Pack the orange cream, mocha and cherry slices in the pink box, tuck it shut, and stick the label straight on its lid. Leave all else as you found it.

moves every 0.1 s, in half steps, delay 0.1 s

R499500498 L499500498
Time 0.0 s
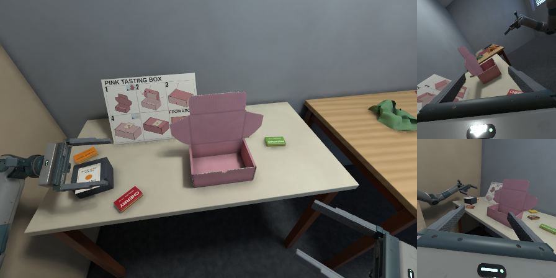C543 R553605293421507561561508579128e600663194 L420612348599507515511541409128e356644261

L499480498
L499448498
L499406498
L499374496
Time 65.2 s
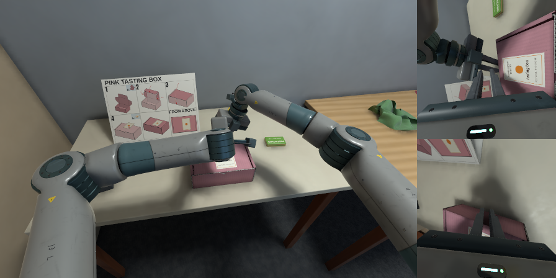C543 R510644396463593494592538514031e592590336 L511617387508556582508582443036e425583308

R519412521500500500540 L384472442500500500540e392482431
R551406518500500500540 L374472437500500500540e384476417
R583412508500500500529 L372472435500500500519
R608422491 L372474435
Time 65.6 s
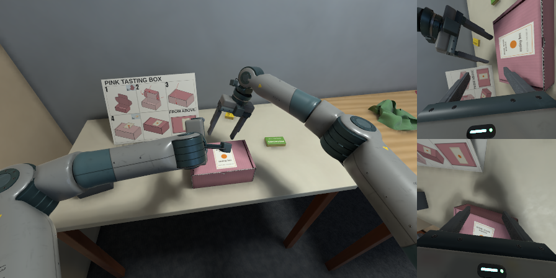C543 R514630399463593494592537514109e590581336 L492612377509556583508582444110e408581298

R618428477 L375472436
R619432464 L386474440
R617436458 L404478450e426486408
R606444460 L438488467
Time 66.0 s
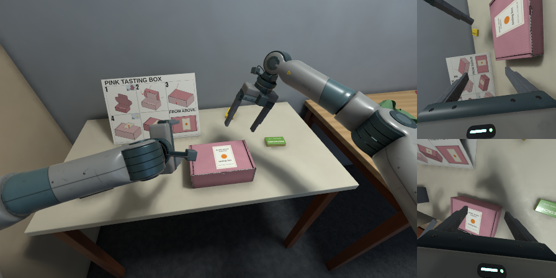C543 R533617396463593495592537514110e607576334 L471608367509556583508582444109e390579280

R590456465
R560472478 L492502496
hold
hold
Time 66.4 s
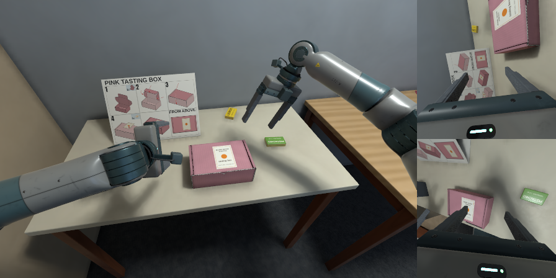C543 R547610391463593495592538514110e623573331 L466607364509556582508582443109e384578272

hold
hold
hold
hold
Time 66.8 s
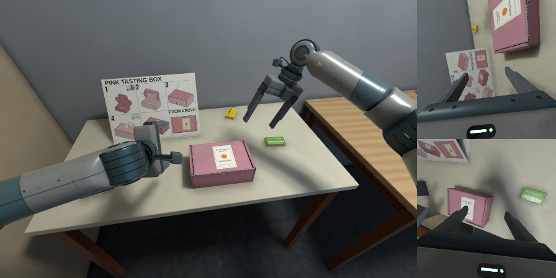C543 R548610391463593494592538514110e623573330 L465607365509556582508582443109e384578272

hold
hold
hold
hold
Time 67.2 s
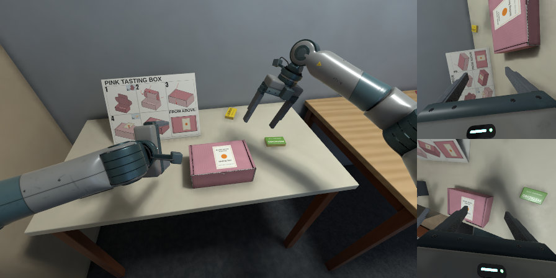C543 R548610391463593494592537514110e623573330 L465607365509556582508582443109e384578272

hold
hold
hold
hold
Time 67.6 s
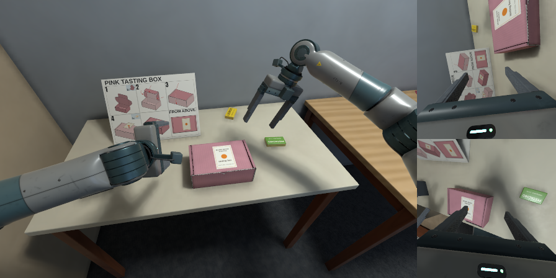C543 R548610391463593494592537514110e623573330 L465607365509556582508582443109e384578272

done
